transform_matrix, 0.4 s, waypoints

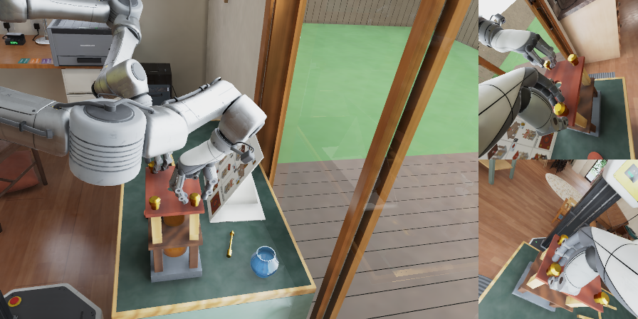R 605 -178 286, 0 1 -100, -100 6 0, 31, tips 15 27 134, 25 74 136, 7 75 136, -11 43 71. L 510 -34 286, -1 1 -100, -60 80 1, 30, tips 15 -28 134, 26 -73 135, 7 -74 135, -11 -43 71. Base. Camera 518 -844 866, 23 79 -57, 97 -21 9
right matrix: -0.058 -0.998 0.003 0.605 -0.998 0.058 0.008 -0.178 -0.008 -0.002 -1.000 0.286; gripper: 0.031; thumb: 0.015 0.027 0.134; index: 0.025 0.074 0.136; middle: 0.007 0.075 0.136; ring: -0.011 0.043 0.071
left matrix: -0.800 -0.600 -0.012 0.510 -0.600 0.800 0.008 -0.034 0.004 0.013 -1.000 0.286; gripper: 0.030; thumb: 0.015 -0.028 0.134; index: 0.026 -0.073 0.135; middle: 0.007 -0.074 0.135; ring: -0.011 -0.043 0.071
base: 0.000 0.000 0.000

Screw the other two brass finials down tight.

right matrix: 0.611 -0.792 0.002 0.605 -0.792 -0.611 0.002 -0.178 0.000 -0.003 -1.000 0.287; ring: -0.011 0.043 0.070
left matrix: -0.210 -0.978 0.002 0.511 -0.978 0.210 0.004 -0.035 -0.004 -0.002 -1.000 0.287; ring: -0.011 -0.044 0.071
